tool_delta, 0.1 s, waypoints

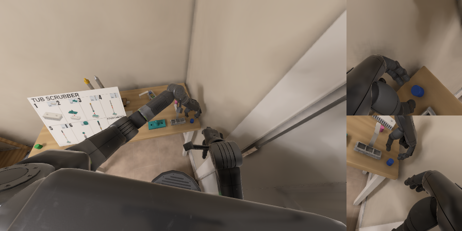R 145 524 198, 0 100 0, 16 0 99, 96, tips 15 -12 123, 21 106 124, 4 106 125, -13 107 122, -28 104 102. L 114 601 410, -1 100 -1, -100 -1 1, 35, tips 15 -22 124, 24 -72 125, 6 -72 125, -10 -40 67, -21 -39 60. Base. Head 9 55. Camera 1433, 0 82 57, 100 0 0

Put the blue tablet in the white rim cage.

R500500500 L501488505500499505501t500501500i500500501m500500501r499500499l500501500
